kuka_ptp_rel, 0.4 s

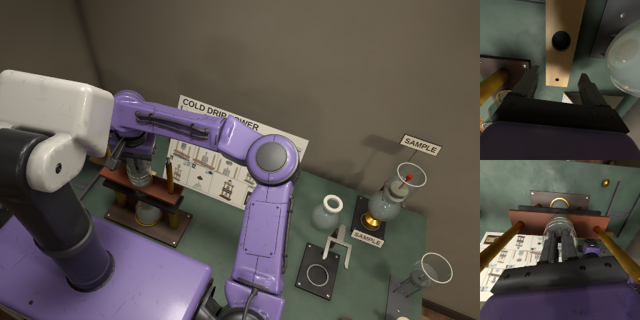R joints 114 -5 81 89 -36 -96 104, 362 139 972, 0 0 -100, -26 97 1, 13. L joints 98 52 57 101 -69 -74 -26, 491 257 764, 0 0 -100, 100 -7 0, 76. Torso joints 697. Base. Camera -60 -224 1729, 59 14 -79, 37 -92 11

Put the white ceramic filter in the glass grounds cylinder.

R: PTP_REL {A1 -0.01, A2 -0.02, A3 -0.08, A4 -0.03, A5 0.00, A6 0.05, A7 -0.09}
R: GRIP(22.5)
